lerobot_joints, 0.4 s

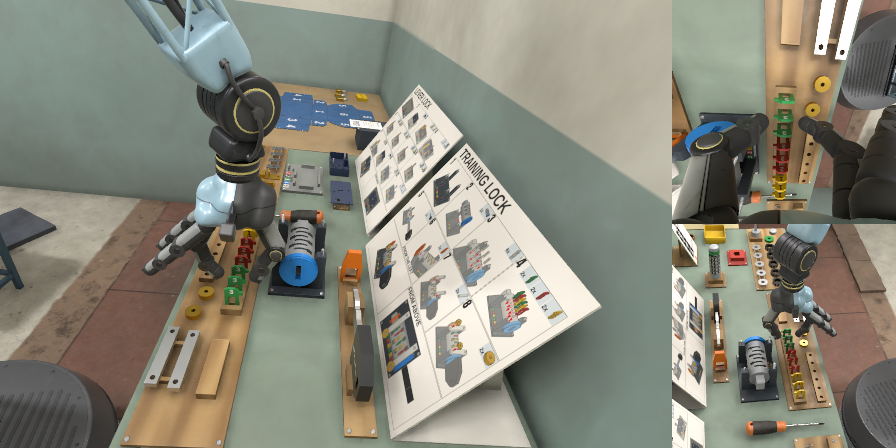R joints 32 41 33 117 -38 35 -143, 624 -58 67, -3 0 -100, -98 18 3, 40, tips 0 -33 176, 30 124 157, 0 30 178, -30 125 157. Torso joints 518. Camera 637 -550 487, 24 80 -54, 97 -21 12
{"j1.pos": 32.4, "j2.pos": 40.5, "j3.pos": 33.0, "j4.pos": 117.0, "j5.pos": -37.8, "j6.pos": 35.4, "j7.pos": -142.7, "grip.pos": 26, "thumb_x.pos": 0.0, "thumb_y.pos": -33.0, "thumb_z.pos": 176.0, "index_x.pos": 30.3, "index_y.pos": 124.4, "index_z.pos": 157.4, "middle_x.pos": 0.0, "middle_y.pos": 30.2, "middle_z.pos": 177.8, "ring_x.pos": -30.3, "ring_y.pos": 124.9, "ring_z.pos": 156.7, "t1.pos": 518.0}

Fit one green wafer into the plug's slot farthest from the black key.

{"j1.pos": 31.3, "j2.pos": 41.9, "j3.pos": 31.7, "j4.pos": 117.0, "j5.pos": -39.1, "j6.pos": 33.9, "j7.pos": -141.5, "grip.pos": 21, "thumb_x.pos": 0.0, "thumb_y.pos": -28.0, "thumb_z.pos": 176.0, "index_x.pos": 30.3, "index_y.pos": 123.5, "index_z.pos": 157.8, "middle_x.pos": 0.0, "middle_y.pos": 25.2, "middle_z.pos": 177.8, "ring_x.pos": -30.3, "ring_y.pos": 125.2, "ring_z.pos": 156.8, "t1.pos": 518.0}
